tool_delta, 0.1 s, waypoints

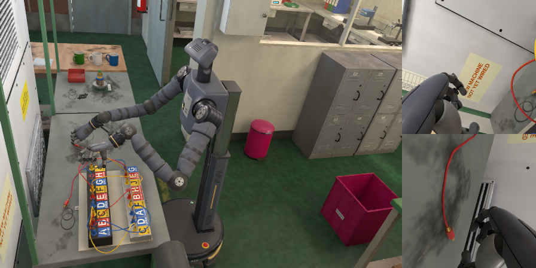R -565 1196 1583, -69 65 31, -32 10 -94, 23, tips 16 21 106, 17 73 108, 6 44 74, -10 40 66, -22 39 59. L -343 981 1116, -21 83 -51, 93 33 15, 35, tips 15 -12 111, 15 -81 112, 7 -44 74, -10 -40 66, -21 -39 59. Base. Camera 1237, 8 55 83, 99 -14 0

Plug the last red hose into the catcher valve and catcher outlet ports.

R502503500499498500501t500500500i500500500m500500500r500500500l500500500 L500500499501501500501t500500501i500500500m500500500r500500500l501500499
